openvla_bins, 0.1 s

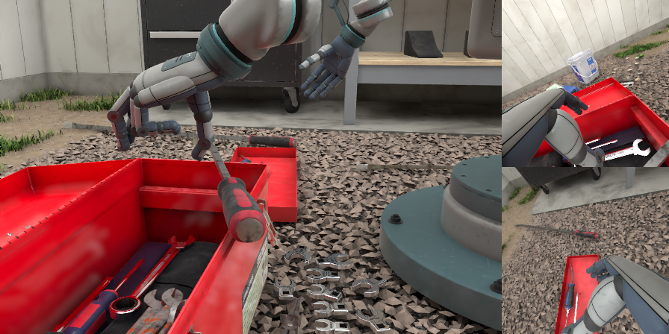R 134 -221 1236, -79 60 -10, 14 34 93, 93, tips 15 -10 122, 21 103 119, 4 105 123, -13 105 119, -28 101 98. L -109 -29 615, -16 84 52, 98 17 3, 74, tips 15 -3 122, 24 -92 122, 6 -93 123, -9 -31 78, -19 -32 70. Camera 391, -1 -96 -28

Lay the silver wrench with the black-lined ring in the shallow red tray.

128 128 128 128 128 128 255 128 128 128 128 128 128 128 128 128 128 128 128 128 128 128 127 141 131 121 137 120 186 128 128 128 128 129 128 128 129 128 128 128 128 128 128 128
